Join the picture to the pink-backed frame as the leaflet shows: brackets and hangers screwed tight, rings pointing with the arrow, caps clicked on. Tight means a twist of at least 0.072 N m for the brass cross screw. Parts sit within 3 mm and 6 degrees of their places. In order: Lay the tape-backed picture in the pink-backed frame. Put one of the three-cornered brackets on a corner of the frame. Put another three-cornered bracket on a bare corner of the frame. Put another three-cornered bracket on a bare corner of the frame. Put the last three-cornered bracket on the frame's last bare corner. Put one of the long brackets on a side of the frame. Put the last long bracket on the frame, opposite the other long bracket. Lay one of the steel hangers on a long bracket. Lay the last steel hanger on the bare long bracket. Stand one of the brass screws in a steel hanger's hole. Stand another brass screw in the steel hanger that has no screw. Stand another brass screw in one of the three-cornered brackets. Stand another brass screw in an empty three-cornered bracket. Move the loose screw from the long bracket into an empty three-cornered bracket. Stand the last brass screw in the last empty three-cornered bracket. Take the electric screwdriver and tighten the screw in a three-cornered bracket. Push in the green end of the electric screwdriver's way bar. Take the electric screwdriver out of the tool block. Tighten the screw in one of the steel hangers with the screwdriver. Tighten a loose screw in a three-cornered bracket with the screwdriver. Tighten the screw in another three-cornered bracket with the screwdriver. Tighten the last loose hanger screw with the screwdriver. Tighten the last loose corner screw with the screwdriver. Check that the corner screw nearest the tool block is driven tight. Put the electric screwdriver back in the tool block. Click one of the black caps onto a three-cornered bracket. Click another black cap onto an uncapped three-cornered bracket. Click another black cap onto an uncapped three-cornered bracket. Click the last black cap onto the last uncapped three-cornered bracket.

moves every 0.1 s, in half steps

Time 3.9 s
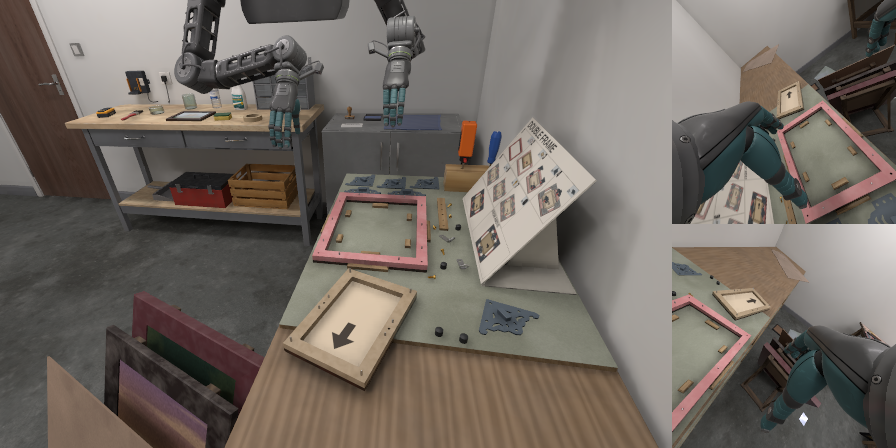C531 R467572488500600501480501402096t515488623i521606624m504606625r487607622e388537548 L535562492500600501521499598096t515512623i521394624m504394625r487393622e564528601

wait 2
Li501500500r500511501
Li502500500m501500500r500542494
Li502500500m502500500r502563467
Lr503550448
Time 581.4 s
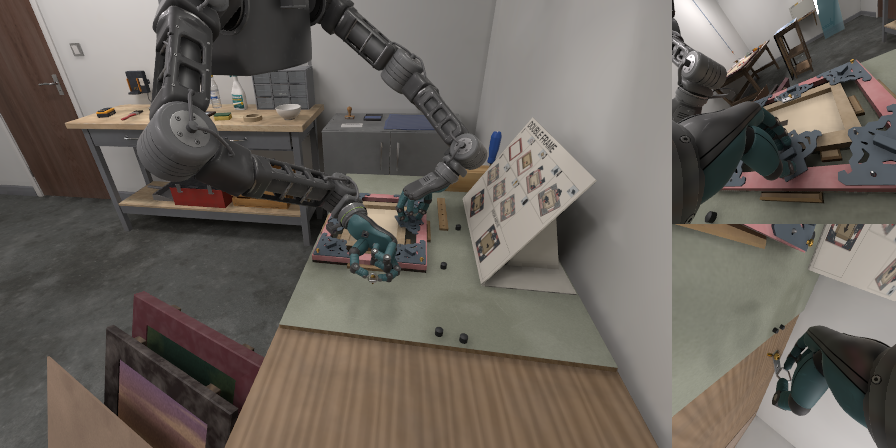C531 R513612380482529406596524489008t518530607i518562608m507545563r490543556e436541384 L547624461487599505598512518025t515473625i523433625m507433625r490460566e548540532

hold
Lt500493500i500505500m500505500
hold
Lt500493500i500505500m500505500
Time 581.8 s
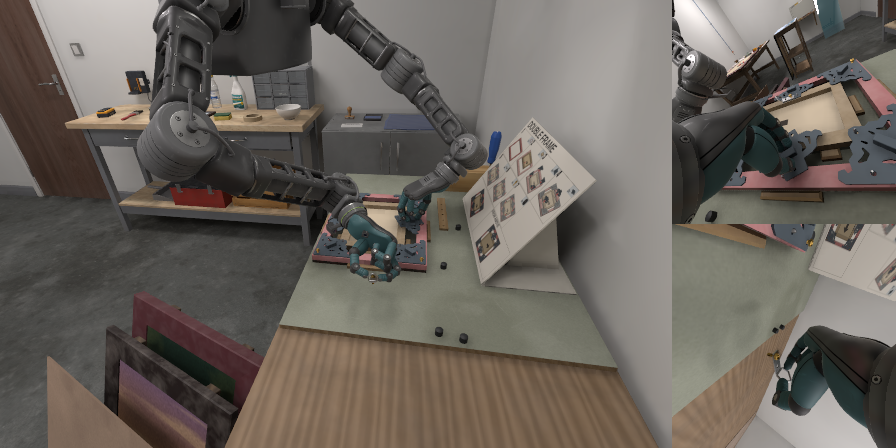C531 R513612380482529406596524489008t518530607i518562608m507545563r490543556e436541384 L547624461487599505598512518016t515468625i524437625m507437625r490460566e548540532

Lt500494500i500505500m500505500
Lt500494500i500505500m500505500
Lt500494499i500506500m500505500
Li500502499m500502499
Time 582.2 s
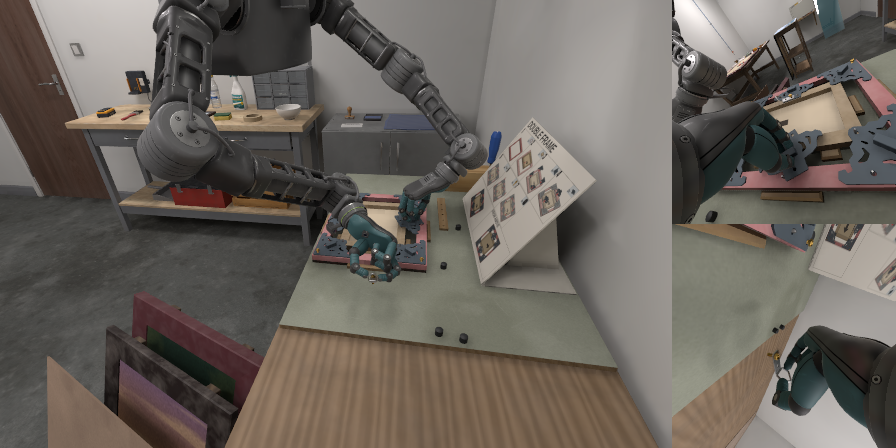C531 R513612380482529406596524489008t518530607i518562608m507545563r490543556e436541384 L547624461487599505598512518009t515465625i524441626m507441626r490460566e548540532

Lt501489496i499504498m499504498r500499498
Lt501482493i498507497m499507496r500500497
Lt502481493i498509497m499508496r500500497
Lm499509496r500500497
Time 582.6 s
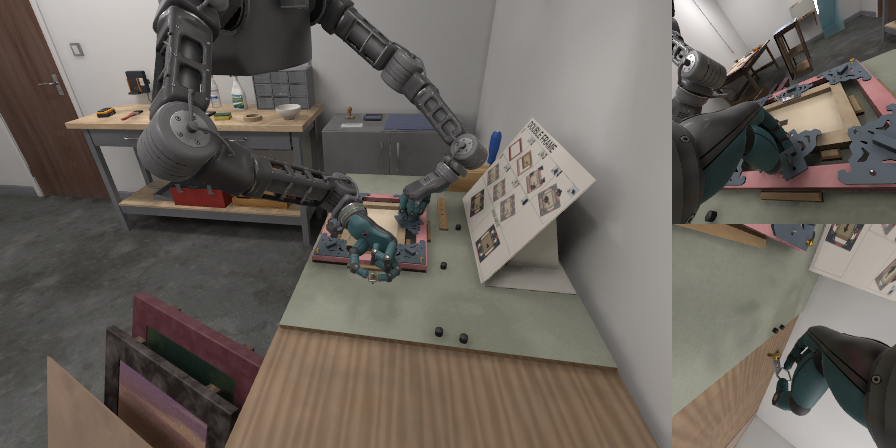C531 R513612380482529406596524489008t518530607i518562608m507545563r490543556e436541384 L547624461487599505598512518007t515463624i523441625m506441625r490460563e548540532

Lr500500497
Lr500500497
hold
Lr500499497
hold
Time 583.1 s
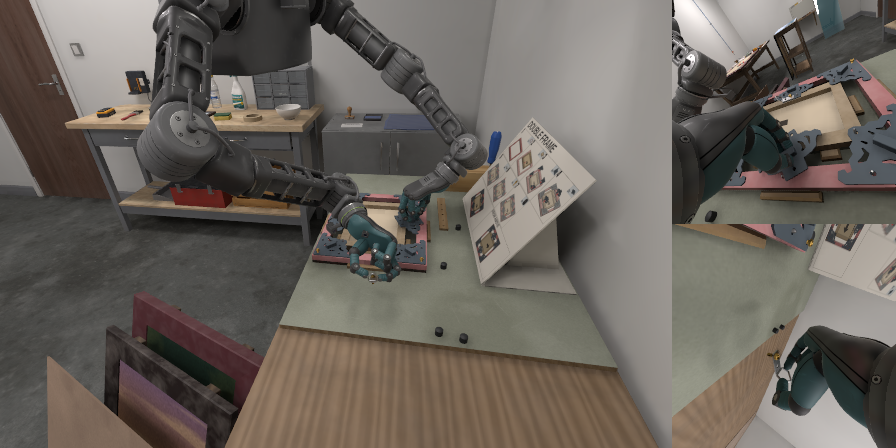C531 R513612380482529406596524489008t518530607i518562608m507545563r490543556e436541384 L547624461487599505598512518007t515463625i523441625m506441625r490460559e548540532

L498496499
L498490499i499509497r500499498
L501486498500504500500
L502486497498512499500
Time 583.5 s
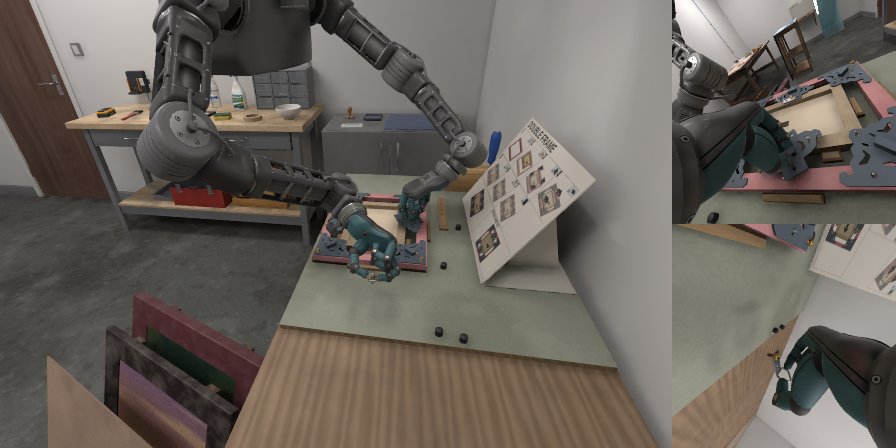C531 R513612380482529406596524489008t518530607i518562608m507545563r490543556e436541384 L547622461487599505598512517007t515463625i524441625m506442625r490458557e549540532

L502490494496522495500r500499499
L500492493494530491500
L501496491492534490500
L501496491492536490500
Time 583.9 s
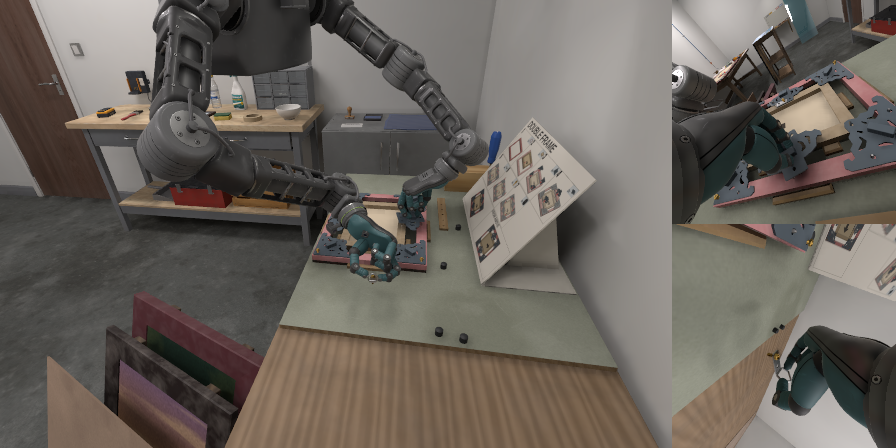C531 R513612380482529406596524489008t518530607i518562608m507545563r490543556e436541384 L547621459493600503600507497007t515463625i524441625m506442625r490457556e548538528

L503496492494532491500
L501496496495524494500
L499500497498514496500
hold
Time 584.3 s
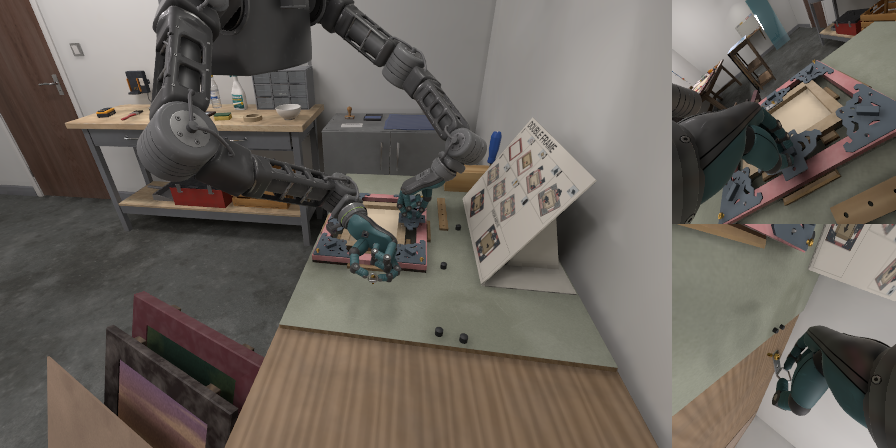C531 R513612380482529406596524489008t518530607i518562608m507545563r490543556e436541384 L547620458498600500598502480007t515463625i524441625m506442625r490457556e548536525

hold
hold
hold
hold
L500504500
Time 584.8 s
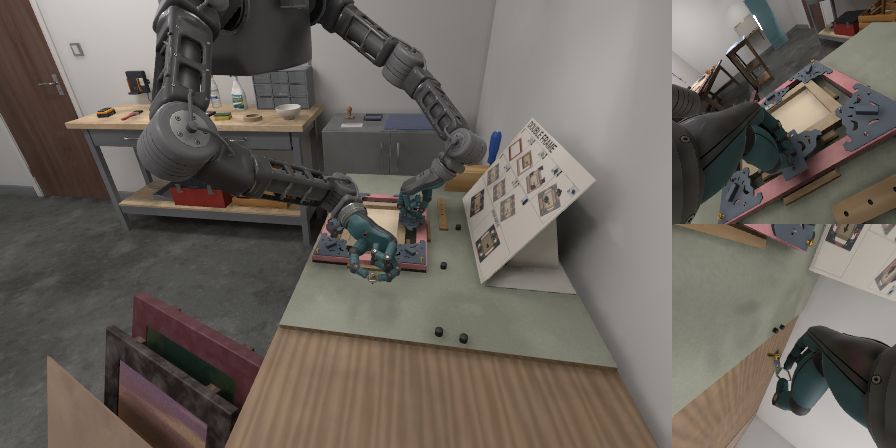C531 R513612380482529406596524489008t518530607i518562608m507545563r490543556e436541384 L547620458499600500598501479007t515463625i524441625m506442625r490457556e548536525

L500506500500502500500
L498508499503502499500
L499510497
L501510498503502499500
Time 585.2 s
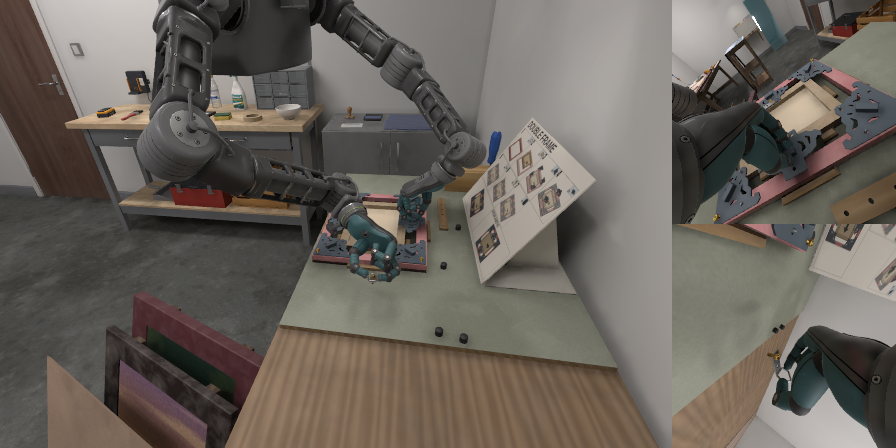C531 R513612380482529406596524489008t518530607i518562608m507545563r490543556e436541384 L547622457499600501598502478007t515463625i524441625m506442625r490457556e546536523

L502510501
L500510500
L500510500
L500510500t501483493i498510496m500508496
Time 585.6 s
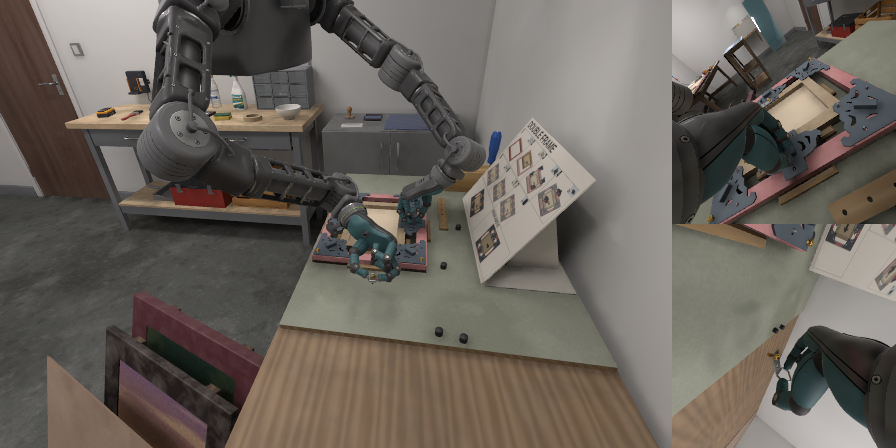C531 R513612380482529406596524489008t518530607i518562608m507545563r490543556e436541384 L547624458499600502597502478007t515463625i524441625m506442625r490457556e545537521

L500510500
L498508499
L498504499
L500500500
hold
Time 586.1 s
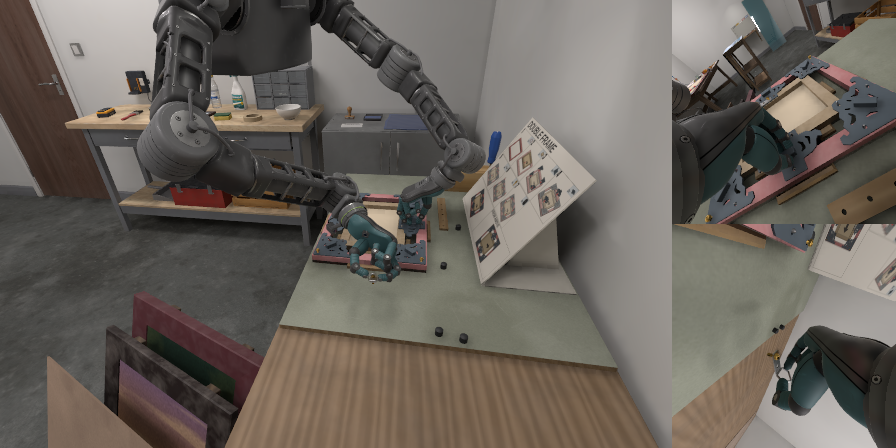C531 R513612380482529406597524489008t518530607i518562608m507545563r490543556e436541384 L548625458499600502597501478007t515464624i524442625m506442625r490457556e544537520

hold
hold
hold
hold
Lt501489497i499506498m500505498
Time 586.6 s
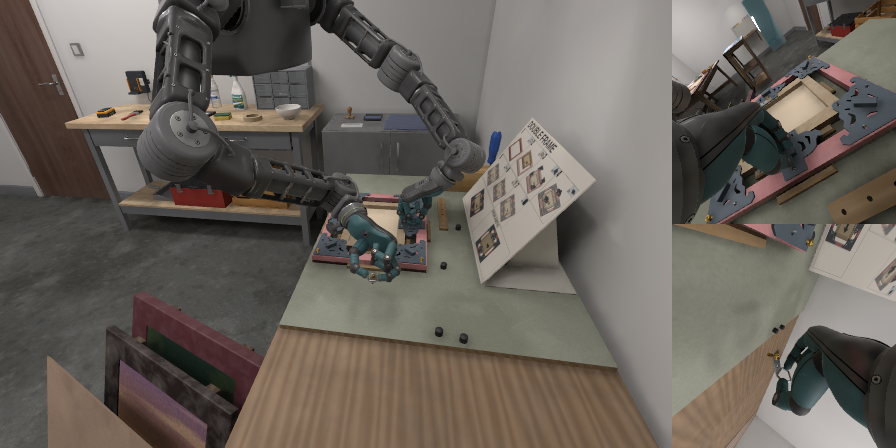C531 R513612380482529406596524489008t518530607i518562608m507545563r490543556e436541384 L548625458499600502597501478007t515464624i524442625m506442625r490457556e544537520

Lt500498500i500501500m500501500
Lt500502500i500498500m500498500
Lt500504500i500496500m500496500
Li500496500
Li500498500
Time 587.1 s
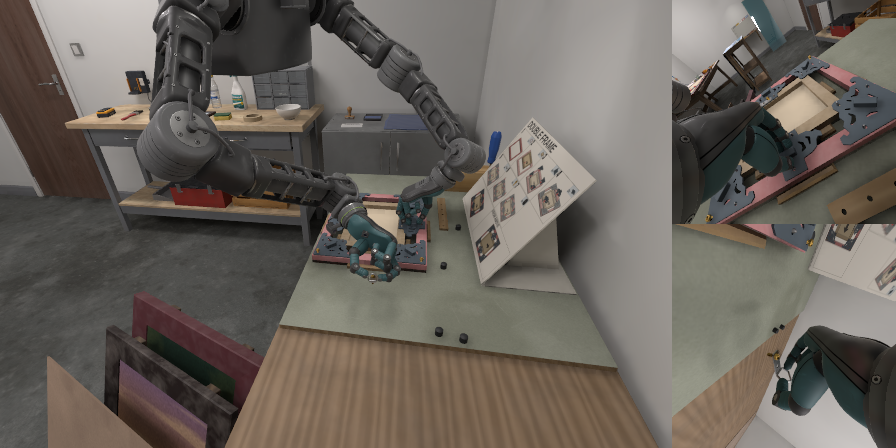C531 R513612380482529406596524489008t518530607i518562608m507545563r490543556e436541384 L548625457499600502597501478014t515467624i524438625m506438625r490457556e544537520

Lt500502500
Lt500502500
Lt500502500
Lt500502500
Lt500503500
hold
L500496500
L502482501500498500500
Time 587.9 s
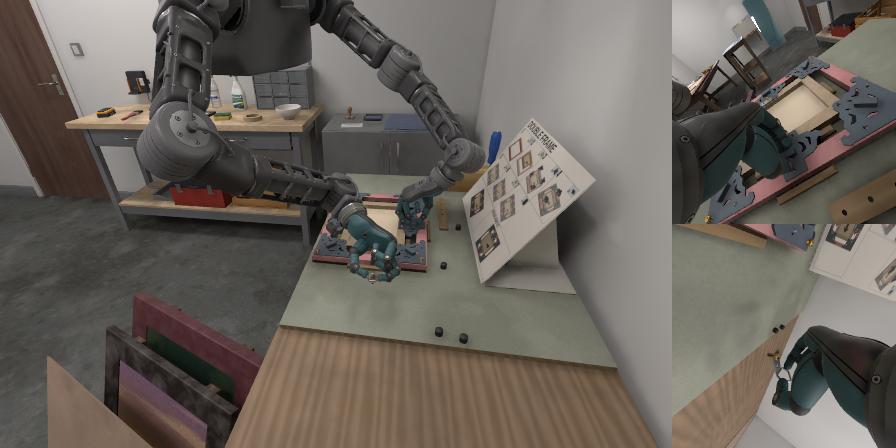C531 R513612380482529406596524489008t518530607i518562608m507545563r490543556e436541384 L547625458499600502597502478016t515469624i524438625m506438625r490457556e544537520

L504470505500494500500
L508462513501486503500r500501504
L510462521499478504500t500499500m500499500r500502506
L515468527500468507500i500499500r500502508
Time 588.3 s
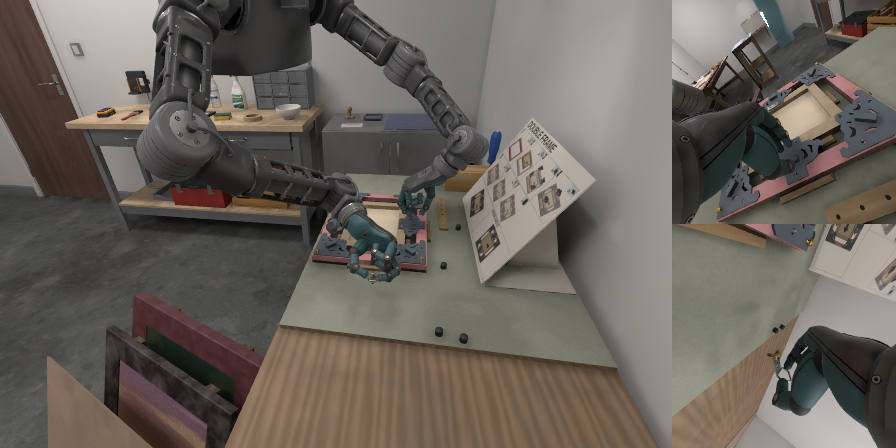C531 R513612380482529406597524489008t518530607i518562608m507545563r490543556e436541384 L549618460497600502599503487018t515470624i524438625m506437625r490459559e550536529

L517478531500464507500
L517486536499462509500r500500504
L517488536499460509500r500500502
L519490537499460509500
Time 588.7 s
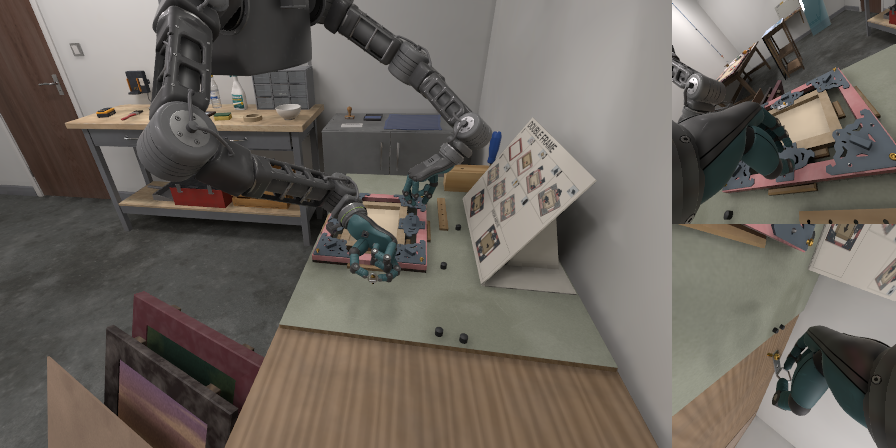C531 R513612380482529406597524489008t518530607i518562608m507545563r490543556e436541384 L552614467492600500599508514018t515469624i524437625m506437625r490459565e555537544

R503496509 L519492537497462508500
R512488532504500498500 L517494538497462508500
R523480562509500497500 L517496538497460508500
R533480587512500496500 L517496538496460507500
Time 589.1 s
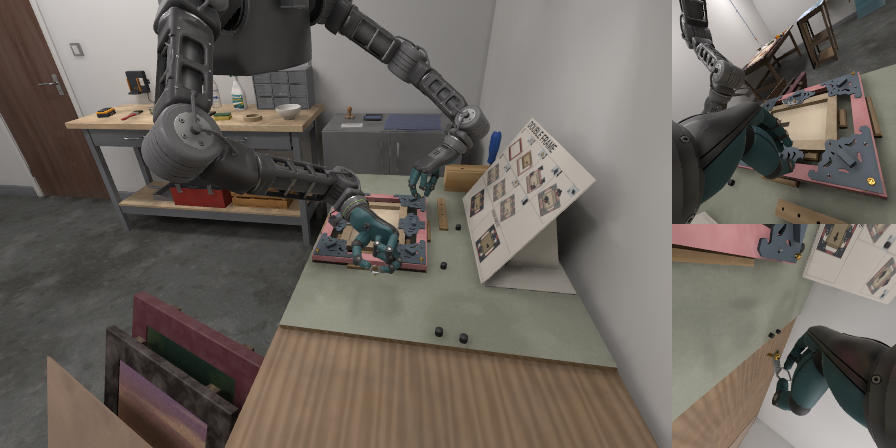C531 R515610387482532407597523490008t518530607i518562608m507545563r490543556e438543386 L556612474487599496590514541018t515469624i524437625m506437625r490460566e556538560

R536484600515502496500 L519496540496462507500
R539490606516502494500e546532539 L518496541496462507500
R540494609518500495500e551532542 L519498537494462505500
R542496609518500495500e550534548 L517500538494462505500
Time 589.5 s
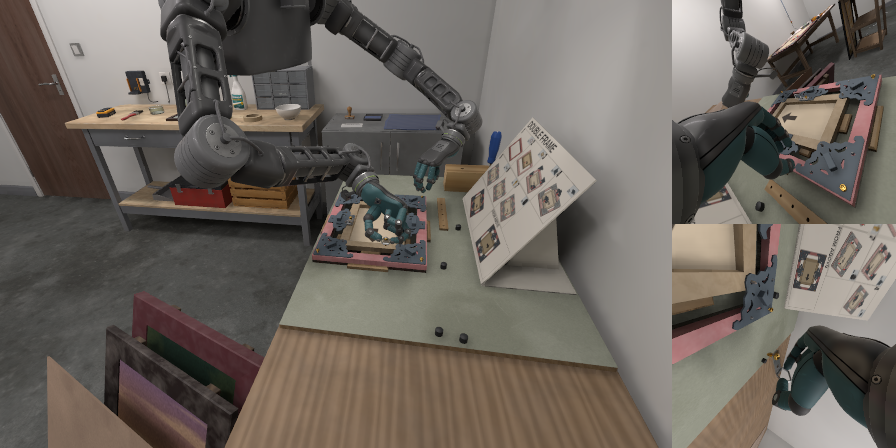C531 R523608408483543411598520491008t518530607i518562608m507545563r490543556e447550393 L560611482485598489575519564018t515469624i524437625m506437625r490460566e554538576

R540502609518500495500e547536556 L517500538494460505500
R538504608519500494500e546532560 L516500540495460504500
R539510606519500494500 L516502537493462503500
R539516604519500494500 L516502537493462503500
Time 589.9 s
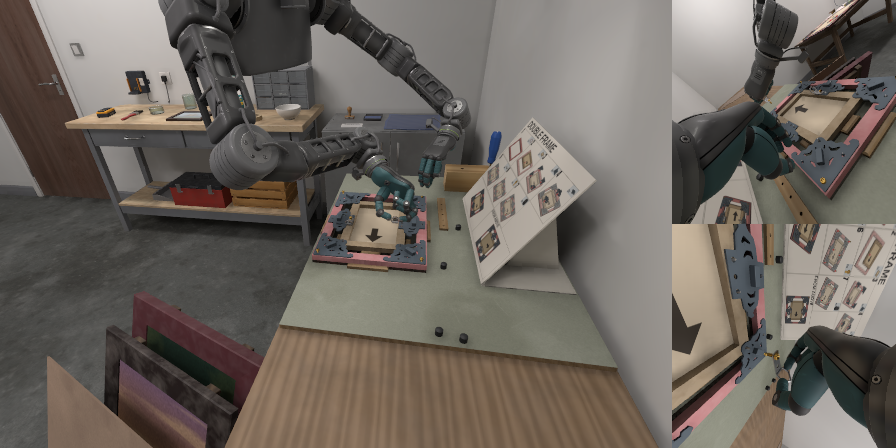C531 R531609431485555418598517494008t518530607i518562608m507545563r490543556e456557406 L563611490486597481554523581018t515469624i524437625m506437625r490460566e550536590

R536524597516500494500 L517502538492460504500
R529532582513500495500 L516504540492460502500
R522538561509500497500 L515508539492462502500
R512538532506500499500e514508529 L514510536492462502500
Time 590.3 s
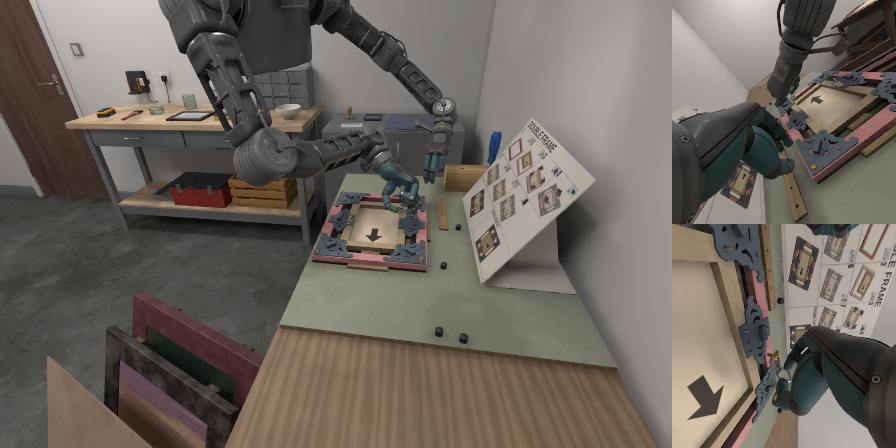C531 R538616449487563424599515495008t518530607i518562608m507545563r490543556e462562419 L567612497491596473528528592018t515469624i524437625m506437625r490460566e544534602

R505534513 L515512535492464502500
R502526501 L513516531494470501500
R500518500 L509516526496480499500
L507508512498490499500
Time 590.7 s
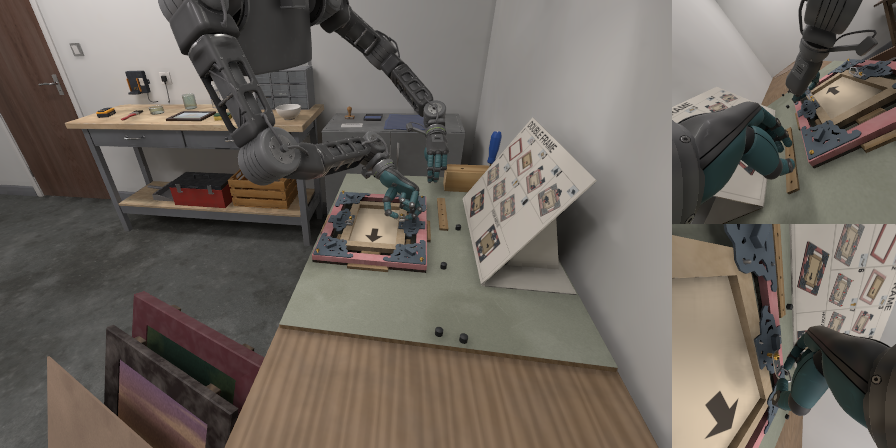C531 R539621450487564424599515495008t518530607i518562608m507545563r490543556e463562422 L570615504497595468508532594018t515469624i524437625m506437625r490460566e539533609

L501502503
hold
hold
hold
hold
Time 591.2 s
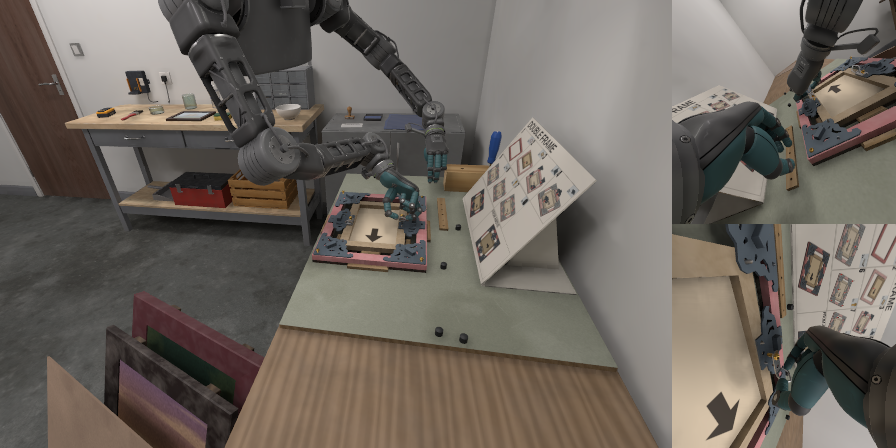C531 R539622450487564424599515495008t518530607i518562608m507545563r490543556e463562422 L570615504497595468507532594018t515469624i524437625m506437625r490460566e539533609

R500502500
R499504497502502501500
R499504497502504501500
R501504498503504499500
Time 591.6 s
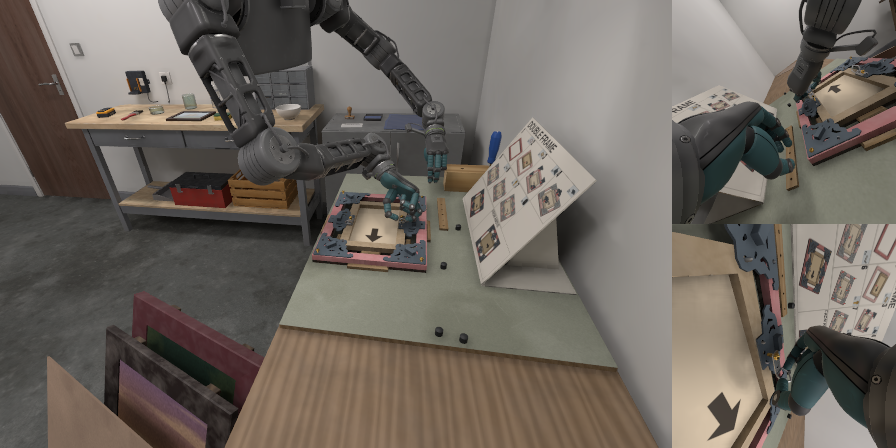C531 R538622450485564425599515493008t518530607i518562608m507545563r490543556e463562422 L570615504497595468507532594018t515469624i524437625m506437625r490460566e539533609

R500504500
R500504500502502501500
R500504500
R500504500
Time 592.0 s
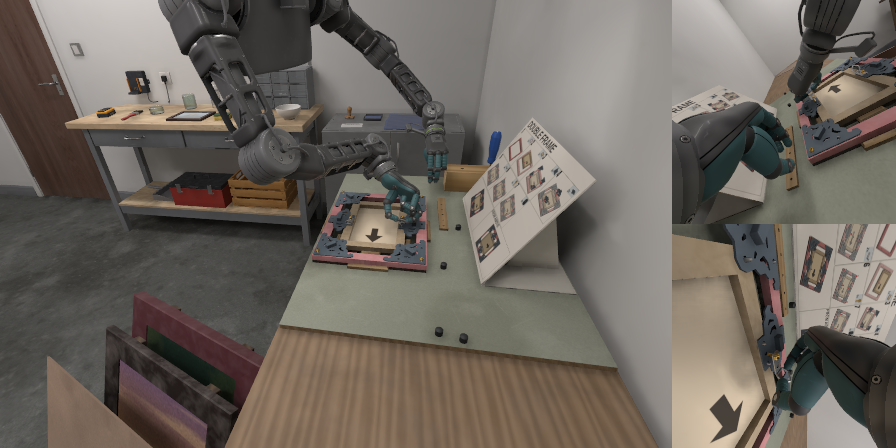C531 R539623450484565426598515492008t518530607i518562608m507545563r490543556e463563422 L570615504497595468507532594018t515469624i524437625m506437625r490460566e539533609

hold
R500504500
R500504500
R500504500
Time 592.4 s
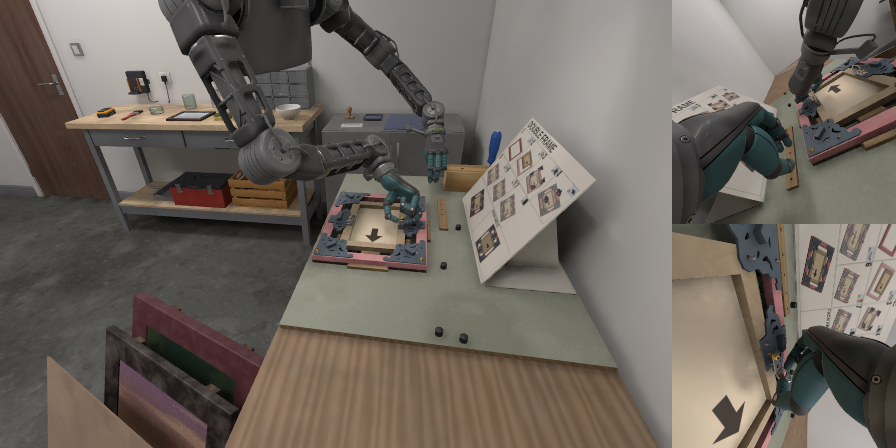C531 R538624450484565426598516492008t518530607i518562608m507545563r490543556e463563423 L570615504497595468507532594018t515469624i524437625m506437625r490460566e539533609

R500504500
R500504500
R502504501
R500504500
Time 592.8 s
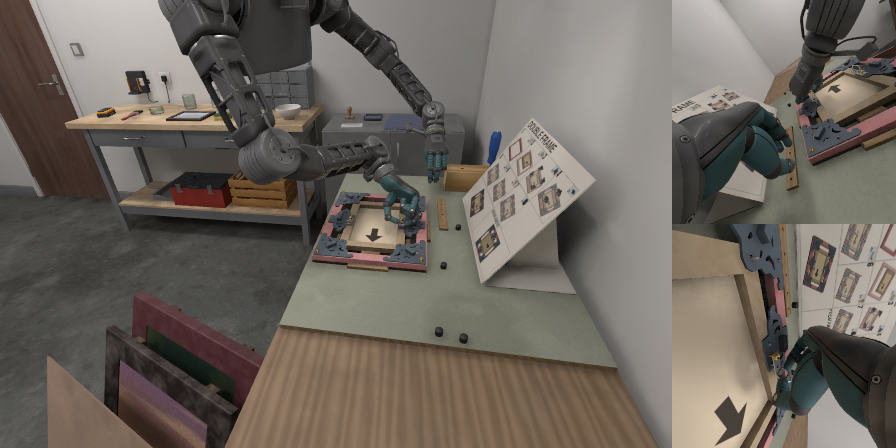C531 R538625450484565426598516492008t518530607i518562608m507545563r490543556e463563423 L570615504497595468507532594018t515469624i524437625m506437625r490460566e539533609

R500504500
hold
hold
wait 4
R500502500499500497500
